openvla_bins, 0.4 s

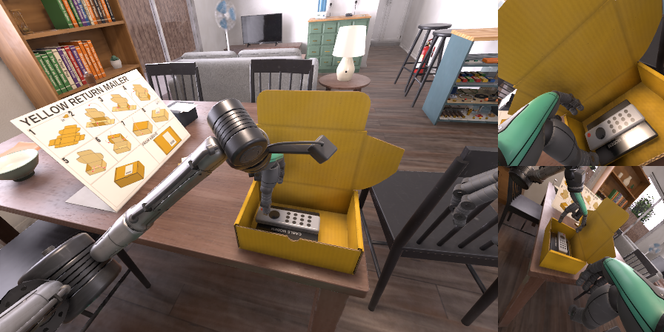R 342 90 329, -10 71 70, -74 -52 43, 34, tips 15 22 124, 21 71 125, 4 71 125, -13 72 122, -27 74 110. L 47 53 461, 8 79 60, -29 60 -75, 76, tips 15 -2 124, 24 -92 125, 6 -92 125, -10 -40 66, -21 -39 59. Base. Head 18 22. Camera 1187, -8 -80 -60

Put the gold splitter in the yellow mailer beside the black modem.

128 128 128 128 128 128 90 128 128 128 128 128 128 128 128 128 128 128 128 128 128 128 62 114 146 127 112 115 203 128 128 128 128 128 128 128 128 128 128 128 128 128 128 128 128 128 128 128 128
